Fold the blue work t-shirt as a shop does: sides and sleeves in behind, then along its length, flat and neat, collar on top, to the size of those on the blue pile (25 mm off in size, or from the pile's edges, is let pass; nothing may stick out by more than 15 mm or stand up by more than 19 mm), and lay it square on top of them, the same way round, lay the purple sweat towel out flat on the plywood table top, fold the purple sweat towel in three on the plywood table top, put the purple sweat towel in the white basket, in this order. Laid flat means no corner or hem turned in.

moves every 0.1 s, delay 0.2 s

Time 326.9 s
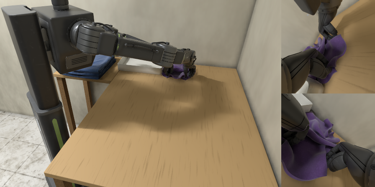C532 R574652535501600500544500590001t514537602i517550605m502550605r489543602l477545592e526584455 L545652540503600502415503448001t512463601i513449604m502449604r489452602l477451592e454590550

Li500522490
Lt504470479
hold
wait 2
R499497497 L498500500500501500500
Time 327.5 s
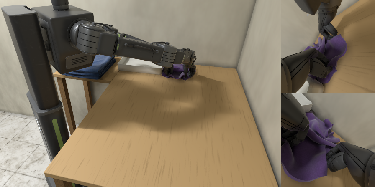C532 R574652535501600500544500590001t514537602i517550605m502550605r489543602l477545592e526584455 L545652540503600502415503448000t514462601i516449604m504450604r489454602l477453592e454590550

R501493495 L498496499
R502488492 L498491499499501501500
R503483491l500499500 L498486498499501501500
R502480489 L497482498499502501500
R501478488 L497480498
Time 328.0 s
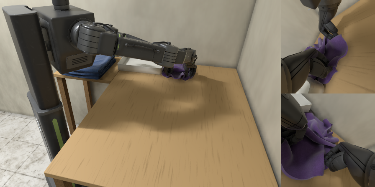C532 R575650533501600500544500590001t514537602i517550606m502550605r489543602l477545592e527583453 L545651540502600501414502449000t514462602i516449605m504450604r489454602l477453592e453590550

R501477487 L497479497499502501500t505469479
R501477486 L497478498499503501500
R499477486 L496477497m500512495r500501500l500501500
R497475485 L495477497499503501500
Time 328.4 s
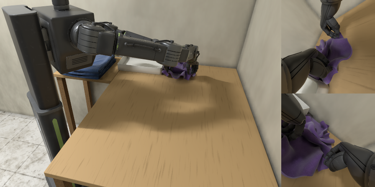C532 R576643529501600500544500590001t514537602i517550606m502550605r489543602l477544592e529579447 L545645539501600500413501451000t514462602i516449605m504450604r489454602l477453592e453587553

R494475483501501500500 L494476496500504500500i501523490
R493475481501502500500 L494475495500505500500
R492475480501503500500e504484473 L493475494501506499500e498487510
R490475479501503500500 L493475493500506499500t505468478m502512495r500501500l500501500
